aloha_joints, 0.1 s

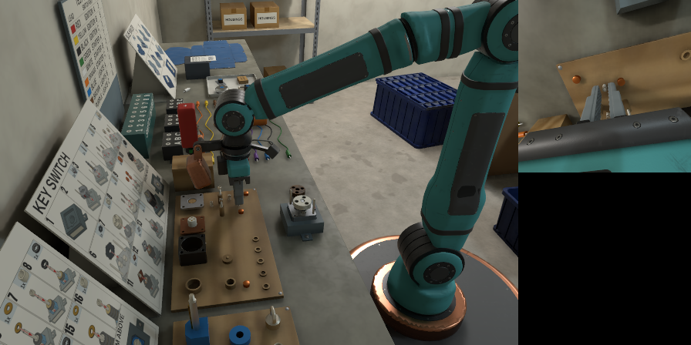R joints 24 -6 119 0 66 -9, 526 -208 27, 0 0 -100, 26 97 0, 14. Camera 791 529 596, -34 -77 -54, -91 41 -1
[0.421, -0.100, 2.080, 0.001, 1.158, -0.158, 0.12]

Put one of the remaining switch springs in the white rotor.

[0.422, -0.097, 2.087, 0.001, 1.148, -0.159, 0.12]
